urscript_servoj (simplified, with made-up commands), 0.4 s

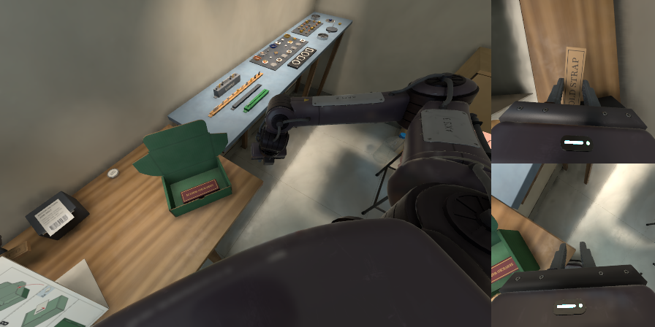R joints 83 59 -101 115 -70 -30 -15, 466 -263 128, 32 -13 -94, -38 -93 0, 26. L joints 85 62 -109 58 -71 -3 12, 479 589 95, -5 22 -97, 97 24 0, 35. Torso joints 795. Base. Camera 121 -27 695, 52 -23 -82, -41 -91 0
right: servoj([1.4408, 1.0376, -1.7578, 2.0079, -1.2290, -0.5265, -0.2660])
right: rq_move(195)
left: servoj([1.4821, 1.0847, -1.9091, 1.0113, -1.2315, -0.0446, 0.2062])
left: rq_move(174)
set_torso([0.795])
set_base([0.000, 0.000, 0.0000])

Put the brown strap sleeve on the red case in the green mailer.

right: servoj([1.4396, 1.0362, -1.7590, 2.0046, -1.2260, -0.5266, -0.2685])
left: servoj([1.6938, 1.1676, -1.9414, 1.4105, -1.4298, -0.1207, 0.4763])
left: rq_move(179)
set_base([0.000, 0.000, 0.0002])
